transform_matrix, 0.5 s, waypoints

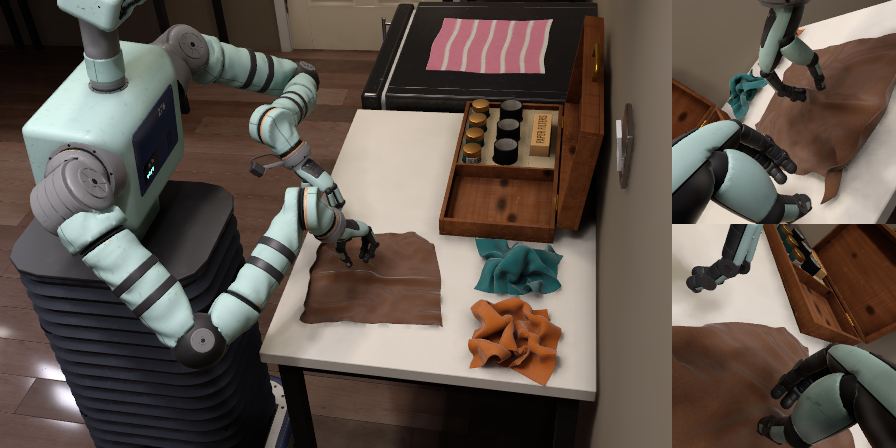R 455 -6 42, 0 0 -100, 74 67 0, 19, tips 13 24 105, 17 55 105, 3 55 105. L 369 100 67, 0 0 -100, -97 26 0, 21, tips 13 -22 104, 18 -56 105, 3 -56 105. Base. Camera 771 -1158 1087, -22 75 -62, 97 21 -10
right matrix: -0.674 0.739 0.000 0.455 0.739 0.674 0.005 -0.006 0.004 0.003 -1.000 0.042; gripper: 0.019; thumb: 0.013 0.024 0.105; index: 0.017 0.055 0.105; middle: 0.003 0.055 0.105
left matrix: -0.257 -0.966 -0.004 0.369 -0.966 0.257 0.003 0.100 -0.002 0.005 -1.000 0.067; gripper: 0.021; thumb: 0.013 -0.022 0.104; index: 0.018 -0.056 0.105; middle: 0.003 -0.056 0.105
base: 0.000 0.000 0.000

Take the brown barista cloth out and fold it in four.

right matrix: -0.243 0.970 -0.002 0.398 0.970 0.243 -0.003 -0.122 -0.003 -0.002 -1.000 0.052; gripper: 0.021; thumb: 0.013 0.022 0.105; middle: 0.003 0.056 0.105
left matrix: -0.203 -0.979 0.000 0.370 -0.979 0.203 0.000 0.092 0.000 0.000 -1.000 0.053; thumb: 0.013 -0.021 0.104; index: 0.018 -0.057 0.105
